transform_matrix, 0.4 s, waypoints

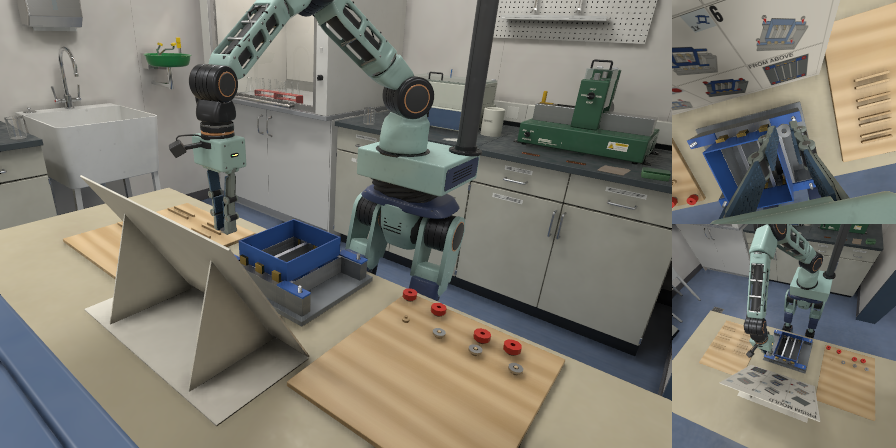R 571 -95 140, -1 1 -100, -1 -100 -1, 22. Base. Camera 1103 628 521, -72 -57 -40, -63 77 3
matrix: 1.000 -0.009 -0.005 0.571 -0.009 -1.000 0.009 -0.095 -0.006 -0.008 -1.000 0.140; gripper: 0.022
base: 0.000 0.000 0.000

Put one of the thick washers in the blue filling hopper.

matrix: 1.000 -0.010 0.000 0.578 -0.010 -1.000 0.001 -0.118 0.000 -0.001 -1.000 0.107; gripper: 0.000
